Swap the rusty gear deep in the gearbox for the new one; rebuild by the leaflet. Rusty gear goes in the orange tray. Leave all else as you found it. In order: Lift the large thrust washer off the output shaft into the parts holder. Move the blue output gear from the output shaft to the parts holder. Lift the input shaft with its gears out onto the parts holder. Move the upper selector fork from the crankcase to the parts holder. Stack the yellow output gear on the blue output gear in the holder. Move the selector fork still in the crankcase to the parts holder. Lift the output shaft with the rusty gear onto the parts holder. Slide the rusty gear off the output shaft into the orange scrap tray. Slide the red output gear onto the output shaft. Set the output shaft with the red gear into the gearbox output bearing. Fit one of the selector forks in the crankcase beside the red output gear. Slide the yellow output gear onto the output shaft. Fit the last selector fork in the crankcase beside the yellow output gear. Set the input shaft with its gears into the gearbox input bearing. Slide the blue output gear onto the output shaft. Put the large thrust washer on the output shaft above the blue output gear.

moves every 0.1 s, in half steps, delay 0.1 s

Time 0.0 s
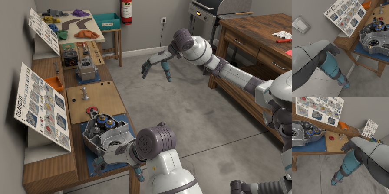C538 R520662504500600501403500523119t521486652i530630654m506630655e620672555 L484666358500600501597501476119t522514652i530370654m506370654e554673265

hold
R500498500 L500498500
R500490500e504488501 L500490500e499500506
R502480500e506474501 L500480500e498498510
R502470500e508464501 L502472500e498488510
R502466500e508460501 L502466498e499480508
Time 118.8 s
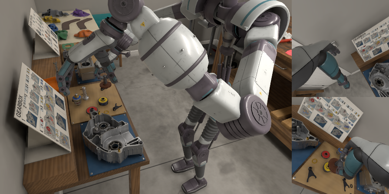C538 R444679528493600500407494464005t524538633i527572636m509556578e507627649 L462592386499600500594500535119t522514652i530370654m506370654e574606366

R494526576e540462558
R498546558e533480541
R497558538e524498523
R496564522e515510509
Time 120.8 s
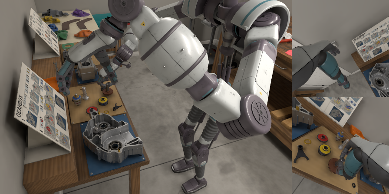C538 R443706542492600500407493464005t524538633i527572635m509556578e517629656 L462592386499600500594500535119t522514652i530370654m506370654e574606366

R500496500
hold
hold
hold
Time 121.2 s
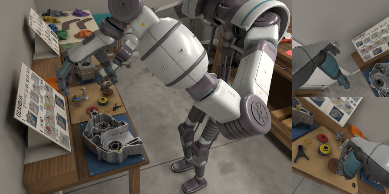C538 R443706542492600500407493464005t524538633i527572636m509556578e517629656 L462592386499600500594500535119t522514652i530370654m506370654e574606366

hold
R500500500t502508497i502491495
Rt500502499i500497499
Rt500499500i500501500
hold
Rt500499500i500501500
Ri500501500
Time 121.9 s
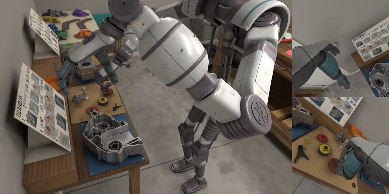C538 R443706542492600500407493464008t524537633i527574636m509556578e517629656 L462592386499600500594500535119t522514652i530370654m506370654e574606366

Rt500496500i499503500
Rt500493500i499509499m500499505
Rt500492500i499510499m500498509
Rt500497500m500498509
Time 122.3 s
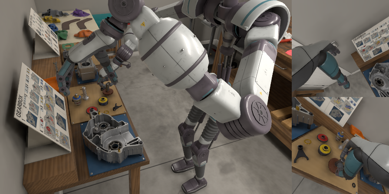C538 R443706542492600500407493464016t524531633i526580635m509555581e517629656 L462592386499600500594500535119t522514652i530370654m506370654e574606366

Rt500501500m500500507
Rt500503500m500500505
Rm500500504
hold
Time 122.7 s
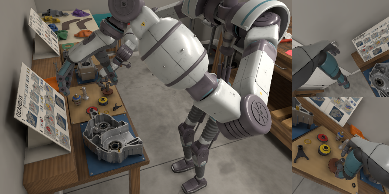C538 R443706542492600500407493464019t524530633i525585635m509554590e517629656 L462592386499600500594500535119t522514652i530370654m506370654e574606366

Rt500501500
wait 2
R502502502495500495500
R502504502488500490500
R499508504480500486500
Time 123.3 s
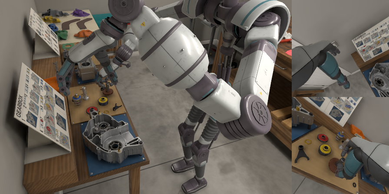C538 R443707542496600496407495464017t524532633i525585635m509554592e517628657 L462592386499600500594500535119t522514652i530370654m506370654e574606366

R500512502478500486500
R502516502480500488500
R502522502485498491500
R500526500m499500501
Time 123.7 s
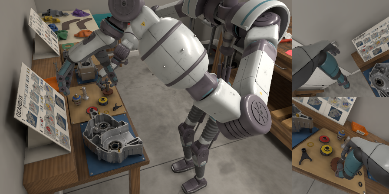C538 R444710542505598483407498464017t524532633i525585635m509554592e519627659 L462592386499600500594500535119t522514652i530370654m506370654e574606366

R500524500498500498500
R500514500
hold
R500500500
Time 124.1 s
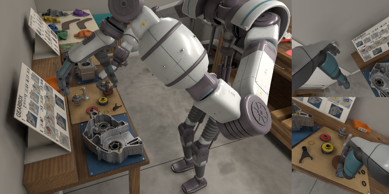C538 R444714542506598482407499464017t524532633i525585635m508554593e519628659 L462592386499600500594500535119t522514652i530370654m506370654e574606366

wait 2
R500502498
R500504498
R500508498
R500510498498500502500m501500500
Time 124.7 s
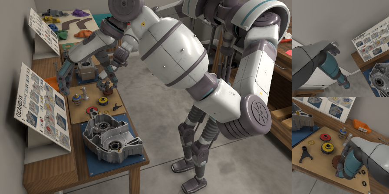C538 R444714542506598482407499464017t524532633i525585635m508554593e519628658 L462592386499600500594500535119t522514652i530370654m506370654e574606366

R501512496
R500510498
R500510498
R502508500
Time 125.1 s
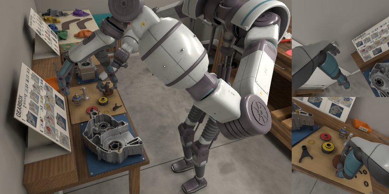C538 R444716542505598481407498464017t524532633i525585635m509554593e520630658 L462592386499600500594500535119t522514652i530370654m506370654e574606366

R500500500m500501499
hold
hold
Rm499500500
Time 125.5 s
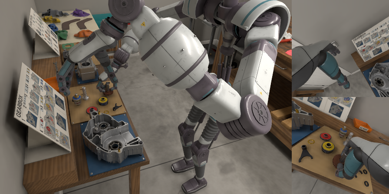C538 R444716542505598481407498464017t524532633i525585635m509555592e520630658 L462592386499600500594500535119t522514652i530370654m506370654e574606366

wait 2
Rm500499501
hold
Rt500501500i500498500
Rt500505500i500495500
Rt500508500i501492500
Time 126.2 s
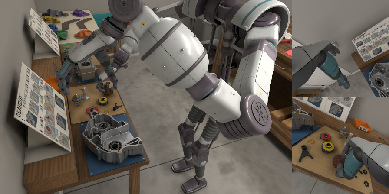C538 R444716542505598481407498464015t524533633i526583635m508554593e520630658 L462592386499600500594500535119t522514652i530370654m506370654e574606366

Rt500505500i501490500
Rt500500499i500498499m500500499
Rt501507496i501493495m500500497
Rt502514493i503487492m501499496
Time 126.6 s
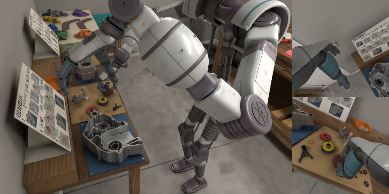C538 R444716542505598481407498464012t524534633i526579636m508554593e520630658 L462592386499600500594500535119t522514652i530370654m506370654e574606366

Rt502516494i503485493m501500496
Rt502517494i503484493m500500496
Rm500500496
Ri503483492m500500496
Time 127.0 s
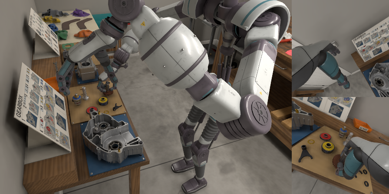C538 R444716542505598481407498464011t525535633i526579635m509554587e520630658 L462592386499600500594500535119t522514652i530370654m506370654e574606366

Rm500500496
hold
Rt501517493m500500496
hold
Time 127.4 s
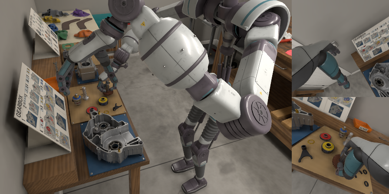C538 R443716542505598481407498464011t525535633i527579636m509554583e520630658 L462592386499600500594500535119t522514652i530370654m506370654e574606366

hold
R500494498m500501498
R500486498500500498500
R498476500
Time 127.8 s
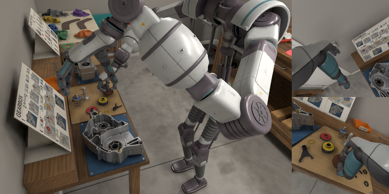C538 R444715542506598481407499464011t524536634i527579636m509555579e520629658 L462592386499600500594500535119t522514652i530370654m506370654e574606366

R498468500
R500464500
R500460502
R500460502
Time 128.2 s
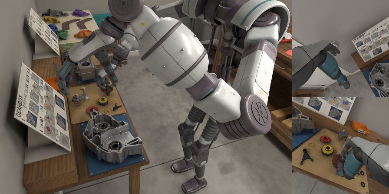C538 R444709541506598481407499464011t524536634i527579636m509555579e519627659 L462592386499600500594500535119t522514652i530370654m506370654e574606366

R500464500
R500464498
R500462500500500498500
R500462502
